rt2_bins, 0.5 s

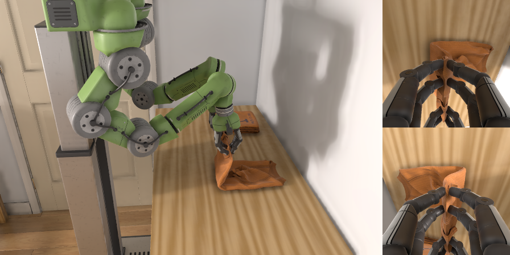R 404 -61 951, 16 6 -98, -99 -1 -16, 2, tips 19 -7 147, 18 11 146, -18 8 147, -18 -9 148. L 404 68 954, 17 -6 -98, 98 1 17, 1, tips 18 6 146, 18 -10 146, -18 -10 146, -18 7 147. Base. Camera 193 -1037 1554, 7 88 -46, 100 -8 0

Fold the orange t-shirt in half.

0 129 128 128 128 128 128 255 128 128 128 128 128 128 128 128 128 128 128 128 129 128 128 128 128 128 255 128 128 128 128 128 128 128 128 128 128 128 128 128 128 128
